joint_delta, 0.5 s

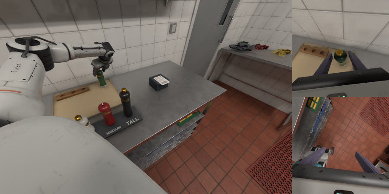R joints -21 126 41 98 -55 98 -150, 396 -351 324, 0 0 -100, 0 -100 0, 128. L joints 108 67 -124 67 61 -79 -83, 475 729 133, -1 67 -74, 100 2 0, 68. Torso joints 390. Base. Head 36 43. Camera 137 49 505, 59 43 -68, 59 -81 0

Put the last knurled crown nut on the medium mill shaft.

R501499500501500500500500 L506502502503498494497475 B500500500
